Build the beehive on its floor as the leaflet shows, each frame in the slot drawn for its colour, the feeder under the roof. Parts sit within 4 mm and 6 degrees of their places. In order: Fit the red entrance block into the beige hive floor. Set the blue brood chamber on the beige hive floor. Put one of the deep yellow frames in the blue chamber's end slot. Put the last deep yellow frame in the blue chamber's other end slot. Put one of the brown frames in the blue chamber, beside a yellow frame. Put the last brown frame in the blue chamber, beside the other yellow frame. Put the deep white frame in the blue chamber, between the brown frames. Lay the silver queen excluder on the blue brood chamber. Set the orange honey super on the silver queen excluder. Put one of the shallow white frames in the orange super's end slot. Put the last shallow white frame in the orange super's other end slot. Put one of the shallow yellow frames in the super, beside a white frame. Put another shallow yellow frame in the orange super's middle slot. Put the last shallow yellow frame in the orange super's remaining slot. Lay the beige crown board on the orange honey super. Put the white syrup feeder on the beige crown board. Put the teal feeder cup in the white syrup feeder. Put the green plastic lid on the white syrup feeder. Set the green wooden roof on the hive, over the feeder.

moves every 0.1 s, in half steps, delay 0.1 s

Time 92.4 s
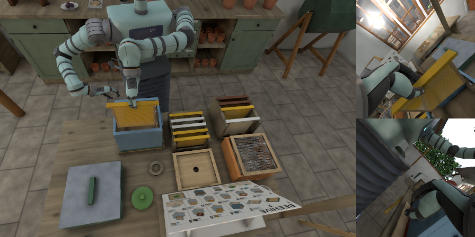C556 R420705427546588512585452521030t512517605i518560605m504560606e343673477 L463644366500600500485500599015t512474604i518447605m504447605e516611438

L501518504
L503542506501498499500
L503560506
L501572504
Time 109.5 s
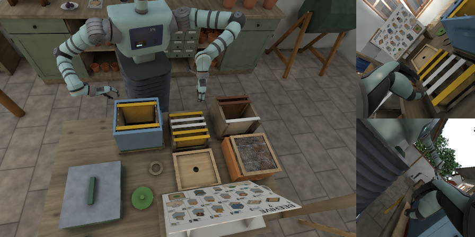C556 R420705428546588512585452521030t512517605i518560605m504560606e343673477 L548684414499600500484500599026t513480604i518441605m503441605e589612493

L606506514
L606506514
L605506516500502500500
L605508516e502492533
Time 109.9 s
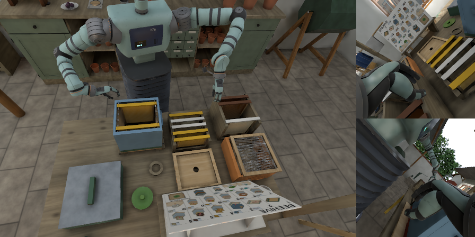C556 R420705428546588511585452521030t512517605i518560605m504560606e343672477 L572686417499600500484500599026t513480604i518441605m503441605e592612505

L605508516
L599508516500500497500
L588510513
L572514512
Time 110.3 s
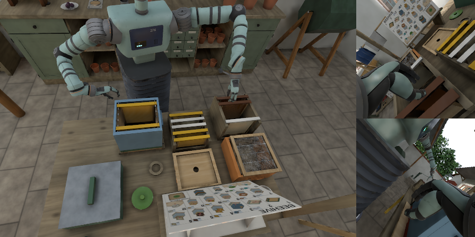C556 R420705428546588511585452521030t512517605i518560605m504560606e343673477 L594689420499600500485500599026t513480604i518441605m503441605e592612509

L548518508
L524522504
L509514503
hold
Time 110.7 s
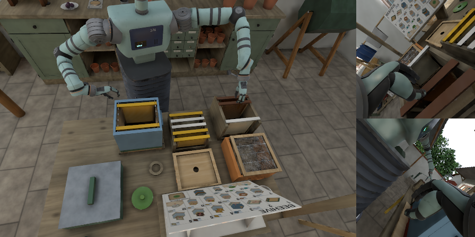C556 R420705428546588511585452521030t512517605i518560605m504560606e343673477 L603693421499600500485500599026t513480604i518441605m503441605e592615508

hold
hold
hold
hold
